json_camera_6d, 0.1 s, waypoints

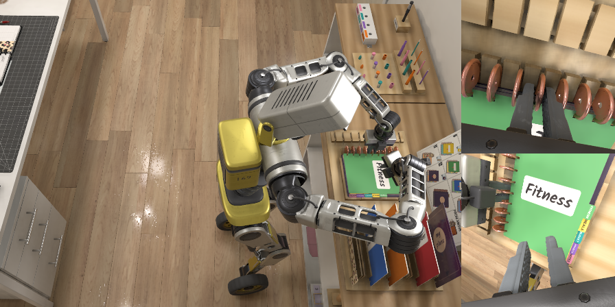R 557 59 1515, -3 9 100, 45 89 -7, 20. L 575 -12 1718, -2 50 86, 100 1 2, 12. Base. Camera 2310, 1 -51 -86
{"right": {"position": [0.557, 0.059, 1.515], "rotation": [0.895, -0.441, 0.070, 0.446, 0.893, -0.065], "gripper": 0.020}, "left": {"position": [0.575, -0.012, 1.718], "rotation": [-0.004, -0.865, 0.502, 1.000, 0.005, 0.017], "gripper": 0.012}, "base": [0.000, 0.000, 0.000]}

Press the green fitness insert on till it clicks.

{"right": {"position": [0.547, 0.058, 1.461], "rotation": [0.665, -0.728, 0.167, 0.745, 0.663, -0.073], "gripper": 0.020}, "left": {"position": [0.575, -0.006, 1.701], "rotation": [-0.003, -0.864, 0.503, 1.000, 0.005, 0.016], "gripper": 0.012}, "base": [0.000, 0.000, 0.000]}
